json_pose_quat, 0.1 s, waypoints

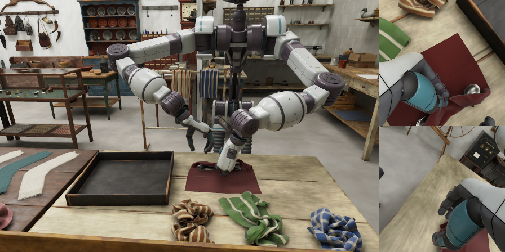R 510 -185 878, -1 0 -100, -2 100 0, 41, tips 21 27 153, 30 88 155, 6 89 154. L 617 -91 851, -70 -21 -68, -71 16 68, 0, tips 20 -49 154, 30 -64 155, 5 -61 155. Base. Camera 1575 -107 1402, -93 -11 -36, -11 99 -2
{"right": {"position": [0.510, -0.185, 0.878], "rotation": [0.004, 0.010, -1.000, 0.002], "gripper": 0.041, "thumb": [0.021, 0.027, 0.153], "index": [0.030, 0.088, 0.155], "middle": [0.006, 0.089, 0.154]}, "left": {"position": [0.617, -0.091, 0.851], "rotation": [0.356, 0.625, -0.671, -0.176], "gripper": 0.000, "thumb": [0.020, -0.049, 0.154], "index": [0.030, -0.064, 0.155], "middle": [0.005, -0.061, 0.155]}, "base": [0.000, 0.000, 0.000]}

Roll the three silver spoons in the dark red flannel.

{"right": {"position": [0.516, -0.169, 0.855], "rotation": [0.004, 0.064, -0.998, 0.001], "thumb": [0.021, 0.028, 0.153], "middle": [0.006, 0.088, 0.154]}, "left": {"position": [0.616, -0.091, 0.851], "thumb": [0.023, -0.063, 0.149], "index": [0.029, -0.052, 0.151], "middle": [0.006, -0.056, 0.153]}, "base": [0.000, -0.001, 0.000]}
